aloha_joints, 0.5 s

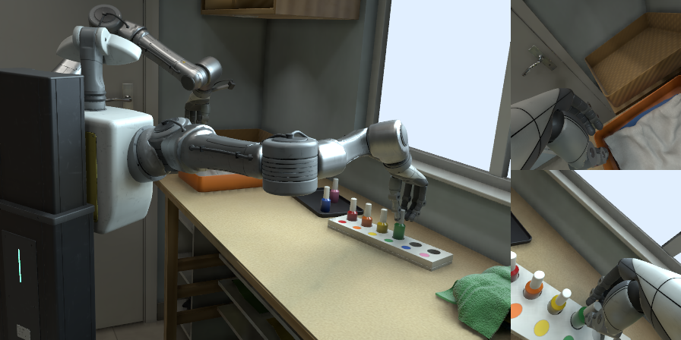R joints 114 134 -117 116 77 -56 30, 400 -704 87, -1 0 -100, 92 -39 0, 9, tips 16 35 134, 25 60 136, 6 60 135, -11 54 131. L joints 130 39 -105 112 107 -86 144, 571 37 167, -5 -9 -99, -54 -84 11, 28, tips 15 -28 134, 25 -72 135, 6 -73 136, -11 -73 131. Torso joints 526. Base. Camera -917 -1008 517, 85 47 -25, 50 -87 5
[2.267, 0.681, -1.830, 1.958, 1.875, -1.499, 2.514, 0.27, 0.015, -0.028, 0.134, 0.025, -0.072, 0.135, 0.006, -0.073, 0.136, -0.011, -0.073, 0.131, 1.983, 2.342, -2.049, 2.031, 1.348, -0.973, 0.528, 0.08, 0.016, 0.035, 0.134, 0.025, 0.060, 0.136, 0.006, 0.060, 0.135, -0.011, 0.054, 0.131, 0.526, 0.000, 0.000, 0.000]

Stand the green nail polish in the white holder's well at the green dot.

[2.266, 0.680, -1.831, 1.958, 1.874, -1.498, 2.515, 0.27, 0.015, -0.028, 0.134, 0.025, -0.073, 0.135, 0.006, -0.073, 0.136, -0.011, -0.073, 0.131, 1.991, 2.344, -2.095, 2.033, 1.321, -0.941, 0.540, 0.00, 0.015, 0.043, 0.131, 0.024, 0.053, 0.134, 0.006, 0.059, 0.135, -0.011, 0.054, 0.131, 0.527, 0.000, 0.000, 0.000]
